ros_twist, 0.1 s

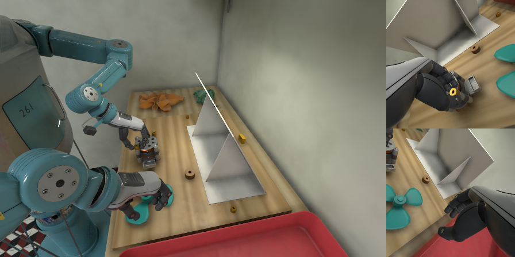R 429 -308 166, 0 0 -100, 92 39 0, 32, tips 15 23 124, 24 70 125, 6 70 126. L 389 -33 115, 0 0 -100, -98 -22 0, 17, tips 15 -31 124, 24 -63 125, 6 -62 125. Base. Camera 482 -544 547, 16 79 -60, 98 -20 1

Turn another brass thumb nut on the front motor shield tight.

right_twist: {linear: {x: 0.000, y: 0.000, z: 0.000}, angular: {x: 0.00, y: 0.00, z: 0.00}}
right_gripper: {position: 0.032}
right_thumb: {thumb_x: 0.000, thumb_y: 0.000, thumb_z: 0.000}
right_index: {index_x: 0.000, index_y: 0.000, index_z: 0.000}
right_middle: {middle_x: 0.000, middle_y: 0.000, middle_z: 0.000}
left_twist: {linear: {x: 0.000, y: 0.000, z: 0.000}, angular: {x: 0.00, y: 0.00, z: -0.03}}
left_gripper: {position: 0.012}
left_thumb: {thumb_x: 0.000, thumb_y: 0.014, thumb_z: 0.000}
left_index: {index_x: 0.000, index_y: 0.016, index_z: 0.001}
left_middle: {middle_x: 0.000, middle_y: 0.016, middle_z: 0.001}
cmd_vel: {linear: {x: 0.000, y: 0.000}, angular: {z: 0.00}}
